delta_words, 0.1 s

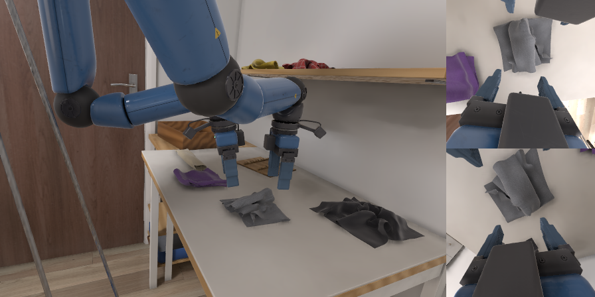R 166 236 645, 1 100 0, -10 0 99, 80. L 39 237 640, 21 98 4, 10 2 -99, 80. Base. Camera 336, 2 25 97, 100 -8 0

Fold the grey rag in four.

R right 4 up 3 near 9 cw 7 L left 3 up 3 away 7 cw 7 tipleft 1 B500500500
